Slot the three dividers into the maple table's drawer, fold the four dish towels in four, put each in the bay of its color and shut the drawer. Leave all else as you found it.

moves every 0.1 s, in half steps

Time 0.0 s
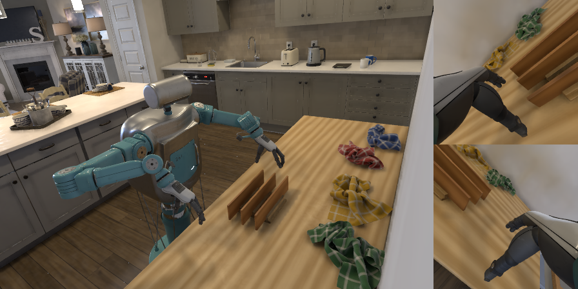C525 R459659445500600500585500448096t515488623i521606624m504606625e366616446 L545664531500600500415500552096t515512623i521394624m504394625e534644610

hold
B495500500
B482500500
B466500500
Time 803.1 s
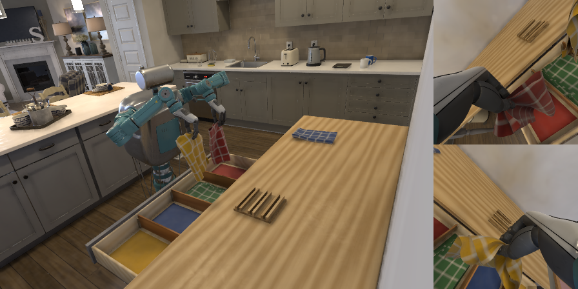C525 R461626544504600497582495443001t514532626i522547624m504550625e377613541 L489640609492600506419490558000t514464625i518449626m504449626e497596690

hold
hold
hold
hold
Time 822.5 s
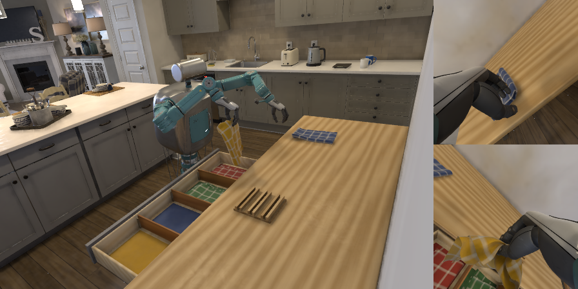C525 R509626572504600497582495443001t514532626i522547624m504550625e425614570 L583662655508600494419510558029t515475624i521432625m504431625e553611745

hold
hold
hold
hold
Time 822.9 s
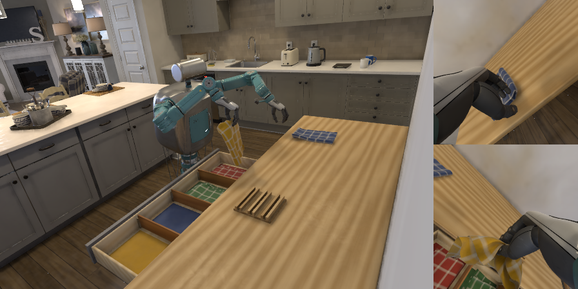C525 R509626572504600497582495443001t514532626i522547624m504550625e425614570 L583662655508600494419510558029t515475624i521432625m504431625e553611745

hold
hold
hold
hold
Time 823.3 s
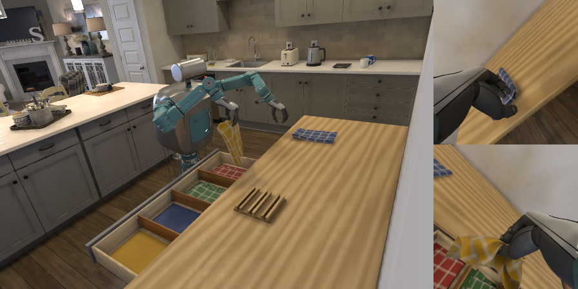C525 R509626572504600497582495443001t514532626i522547624m504550625e425614570 L583662655508600494419510558029t515475624i521432625m504431625e553611745

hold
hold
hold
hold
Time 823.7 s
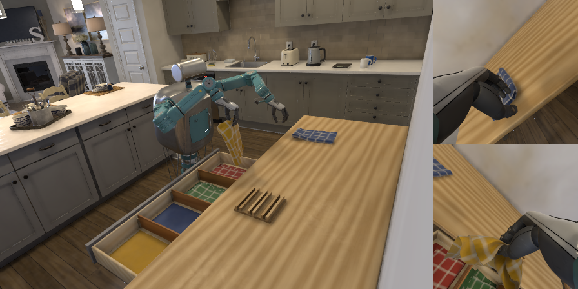C525 R509626572504600497582495443001t514532626i522547624m504550625e425614570 L583662655508600494419510558029t515475624i521432625m504431625e553611745

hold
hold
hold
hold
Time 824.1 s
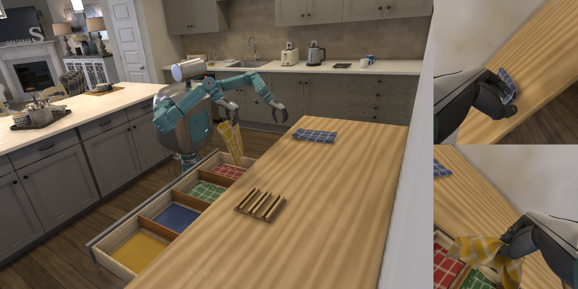C525 R509626572504600497582495443001t514532626i522547624m504550625e425614570 L583662655508600494419510558029t515475624i521432625m504431625e553611745

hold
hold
L507502503t500504500i500495500m500496500
L513502506500500502500t500510500i500490500m500490500
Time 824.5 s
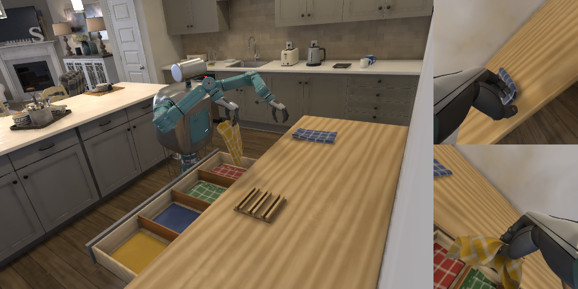C525 R509626572504600497582495443001t514532626i522547624m504550625e425614570 L584662656508600494419510558033t515477624i521429625m504429625e553611746

L527506511503500504500t500515500i500485500m500485500
L538508517503500506500t500518500i500483500m500483500
L545508520503500506500t500518500i500482500m500482500
L546508520505500505500t500514500i500487500m500487500
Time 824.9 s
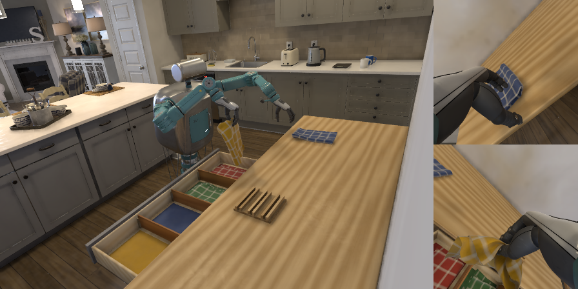C525 R509626572504600497582495443001t514532626i522547624m504550625e425614570 L592664659504600497419505558075t515498625i522408626m504408625e553613746

L546510520505500505500
L546510520503500506500
L544510518503500506500
L541510514503500506500
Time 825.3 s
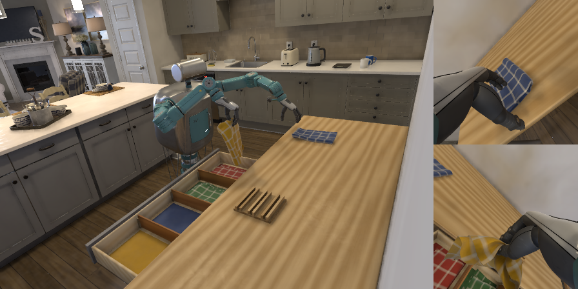C525 R509626572504600497582495443001t514532626i522547624m504550625e425614570 L602666663499600500419500558085t515503624i522404625m504404625e553614745

L535512512503500506500
L530514509503500504500
L527514505502500502500
L523516502502500502500
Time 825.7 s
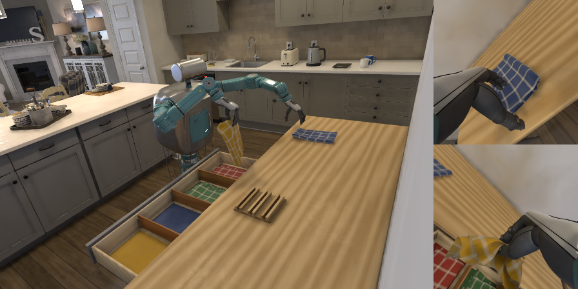C525 R509626572504600497582495443001t514532626i522547624m504550625e425614570 L608669665497600502419496558085t515503624i522404625m504404625e553616741

L516516499502500502500
L514516499502500502500
L514516497502498502500
L514518497502498502500
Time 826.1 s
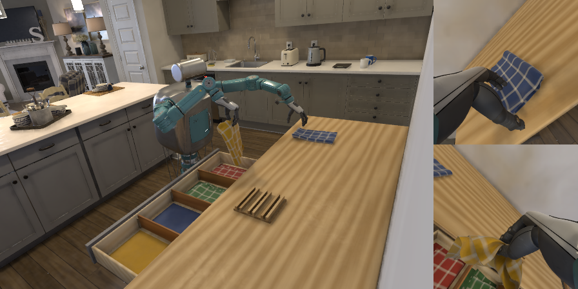C525 R509626572504600497582495443001t514532626i522547624m504550625e425614570 L611673664495600504418494557085t515503624i522404625m504404625e553618738

L513516495500500502500
L511514496500500502500
L510512498
L506506497
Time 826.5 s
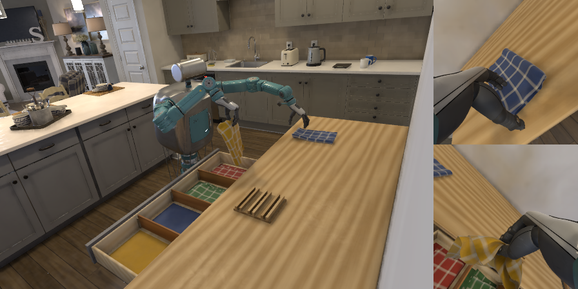C525 R509626572504600497582495443001t514532626i522547624m504550625e425614570 L613676664494600504418492557085t515503624i522404625m504404625e553620734

L504502499500500500500
hold
hold
hold
L500502500e501492496
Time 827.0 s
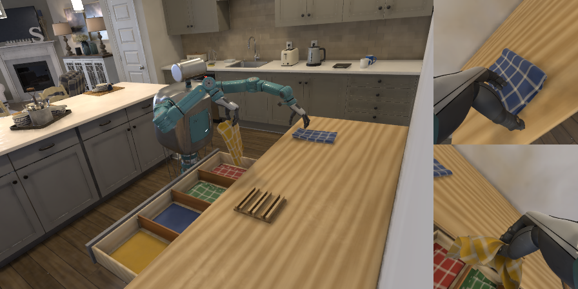C525 R509626572504600497582495443001t514532626i522547624m504550625e425614570 L614676664493600504419492557085t515503624i522404625m504404625e553621733

L500506498
L497510496
L497518496
L497520494
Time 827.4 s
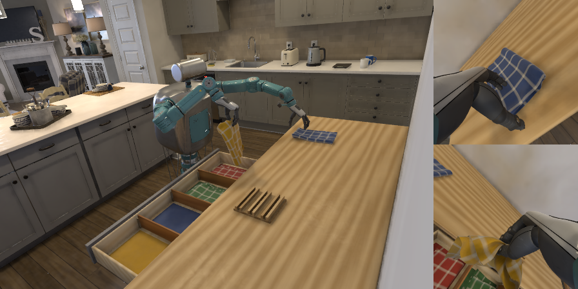C525 R509626572504600497582495443001t514532626i522547624m504550625e425614570 L613678663494600504419492557085t515503624i522404625m504404625e553621733

L497520494
L497522494
L497522496
L499520496
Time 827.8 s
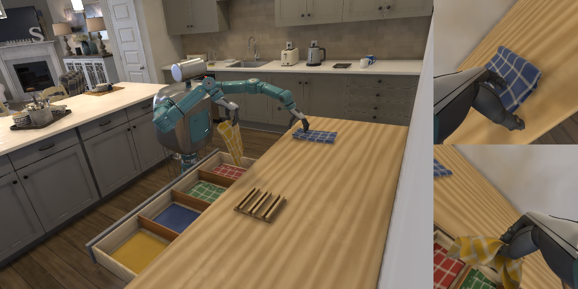C525 R509626572504600497582495443001t514532626i522547624m504550625e425614570 L613682662493600504419492557085t515503624i522404625m504404625e553623732

L499518496
L499514496
L500508498
L498504498
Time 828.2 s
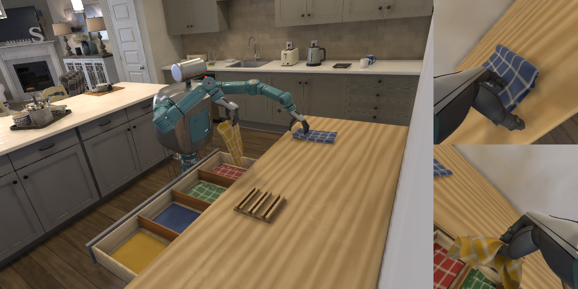C525 R509626572504600497582495443001t514532626i522547624m504550625e425613570 L613685661494600504418492557084t515503624i522404625m504404625e553624731

hold
Lm500499501
Li499499500
Lm501499501
L498504502
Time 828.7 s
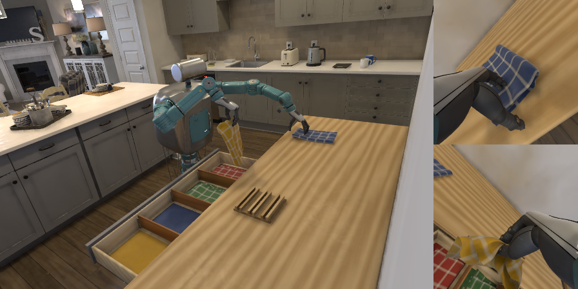C525 R509626572504600497582495443001t514532626i522547624m504550625e425614570 L613685661494600504418493557085t515503624i521403625m503404625e553624731

L495504505i500501500
L487504509
L482504512
L478506514500500500500
